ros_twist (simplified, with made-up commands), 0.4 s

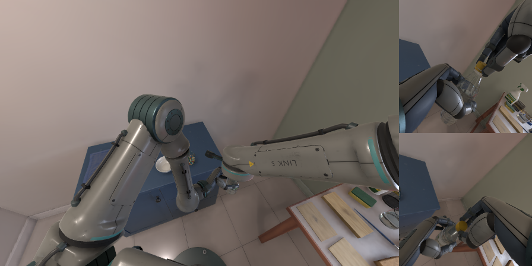R 439 -49 246, 0 -1 -100, 94 -34 0, 16, tips 13 29 122, 24 62 123, 5 58 122, -8 29 70, -16 30 61. L 438 -58 164, 17 -94 -31, -98 -18 0, 39, tips 16 -19 122, 21 -74 123, 4 -72 123, -12 -74 119, -27 -70 108. Camera 129 20 726, 69 17 -71, 25 -97 0

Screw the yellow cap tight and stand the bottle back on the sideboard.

right_twist: {linear: {x: 0.000, y: 0.000, z: -0.001}, angular: {x: 0.01, y: -0.01, z: -0.43}}
right_gripper: {position: 0.000}
right_thumb: {thumb_x: 0.001, thumb_y: 0.007, thumb_z: -0.005}
right_index: {index_x: 0.000, index_y: -0.008, index_z: -0.004}
right_middle: {middle_x: -0.001, middle_y: -0.005, middle_z: -0.005}
right_ring: {ring_x: 0.000, ring_y: -0.001, ring_z: -0.009}
right_little: {little_x: -0.001, little_y: 0.000, little_z: -0.006}
left_twist: {linear: {x: 0.000, y: 0.000, z: 0.000}, angular: {x: 0.00, y: 0.00, z: 0.00}}
left_gripper: {position: 0.024}
left_thumb: {thumb_x: 0.000, thumb_y: 0.000, thumb_z: 0.000}
left_index: {index_x: 0.000, index_y: 0.000, index_z: 0.000}
left_middle: {middle_x: 0.000, middle_y: 0.000, middle_z: 0.000}
left_ring: {ring_x: 0.000, ring_y: 0.000, ring_z: 0.000}
left_little: {little_x: 0.000, little_y: 0.000, little_z: 0.000}
